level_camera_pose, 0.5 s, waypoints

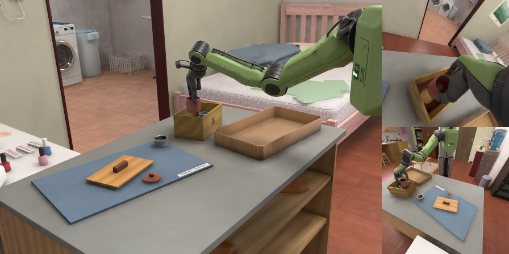R -13 453 1531, 0 100 -1, -17 1 98, 36, tips 15 11 124, 15 80 125, 6 45 63, -11 44 56. Base. Camera 608, -2 35 94, 100 5 0
R497613633500600499483501598036t500500500i500500500m500500500r500500500 B500500500

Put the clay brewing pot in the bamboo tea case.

R497622633499600499482501598021t501512500i501488499r500499501 B500500499
